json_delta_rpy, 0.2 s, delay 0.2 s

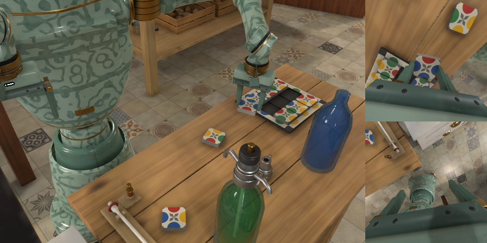R 385 -145 1007, 0 0 -100, 0 -100 0, 110. L 376 463 832, -1 -1 -100, -78 -62 1, 55. Base. Camera 1016 -83 1465, -68 33 -65, 45 89 -1

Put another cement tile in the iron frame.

{"left": {"position": {"x": -1.2, "y": 29.3, "z": -0.6}, "rotation": {"roll": 0.1, "pitch": 0.0, "yaw": 20.1}, "grip": 0.41}}
